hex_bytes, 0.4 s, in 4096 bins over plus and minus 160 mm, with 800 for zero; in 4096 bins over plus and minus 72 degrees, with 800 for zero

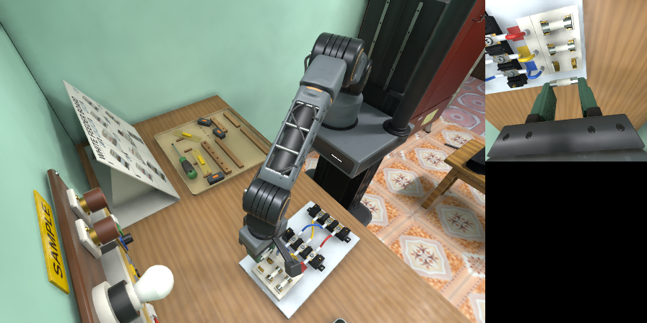R 44 596 293, -1 100 1, -75 0 -66, 37. Base. Camera 1484, 0 72 70, 100 0 0

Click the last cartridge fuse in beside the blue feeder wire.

832823840800800800AB0800800800
